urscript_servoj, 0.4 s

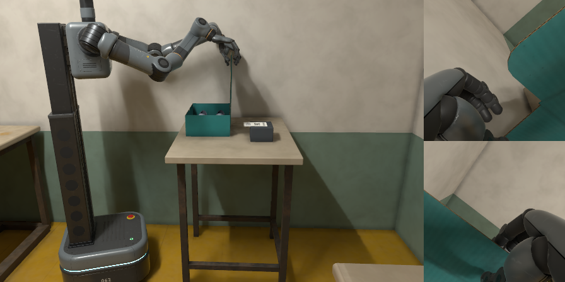R joints 59 11 -32 79 -4 -92 57, 726 -59 1189, 28 -10 -96, 91 -31 29, 17, tips 17 31 123, 25 66 124, 6 65 125, -14 64 121. L joints 66 15 -13 53 16 -75 10, 803 174 1142, 7 11 -99, -99 13 -5, 30, tips 16 -23 123, 26 -70 125, 6 -70 124, -15 -70 121. Torso joints 746. Base. Camera 209 -1752 1318, 22 92 -31, 97 -24 -1
servoj([1.0223, 0.2004, -0.5518, 1.3871, -0.0721, -1.6031, 0.9911]) # right
rq_move(209) # right
set_thumb([0.017, 0.031, 0.123]) # right
set_index([0.025, 0.066, 0.124]) # right
set_middle([0.006, 0.065, 0.125]) # right
set_ring([-0.014, 0.064, 0.121]) # right
servoj([1.1529, 0.2564, -0.2208, 0.9221, 0.2750, -1.3082, 0.1806]) # left
rq_move(175) # left
set_thumb([0.016, -0.023, 0.123]) # left
set_index([0.026, -0.070, 0.125]) # left
set_middle([0.006, -0.070, 0.124]) # left
set_ring([-0.015, -0.070, 0.121]) # left
set_torso([0.746])
set_base([0.000, 0.000, 0.0000])

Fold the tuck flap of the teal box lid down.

servoj([1.0245, 0.2000, -0.5510, 1.3849, -0.0713, -1.6027, 0.9910]) # right
rq_move(223) # right
set_thumb([0.017, 0.034, 0.124]) # right
set_index([0.025, 0.063, 0.124]) # right
set_middle([0.006, 0.059, 0.124]) # right
set_ring([-0.014, 0.060, 0.121]) # right
set_thumb([0.016, -0.024, 0.123]) # left
set_index([0.025, -0.070, 0.125]) # left
set_base([0.000, 0.000, -0.0002])
